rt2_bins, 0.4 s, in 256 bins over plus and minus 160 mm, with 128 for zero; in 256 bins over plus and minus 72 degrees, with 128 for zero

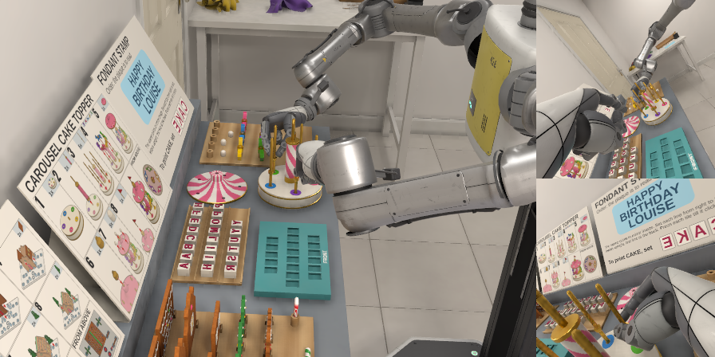R 567 -110 991, 5 87 -48, 100 -5 3, 0, tips 17 41 134, 18 62 135, 7 49 68, -12 46 60. L 489 300 1138, 9 -33 -94, -25 91 -34, 0, tips 27 -85 102, 31 -119 131, 5 -44 70, -10 -41 63. Base. Camera 560 1314 1768, 1 -86 -51, -100 -3 3

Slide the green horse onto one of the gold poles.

0 128 128 128 128 128 128 228 127 120 128 127 134 128 128 127 135 128 127 134 128 128 128 128 128 128 255 128 128 128 128 128 128 128 128 128 128 128 128 128 128 128
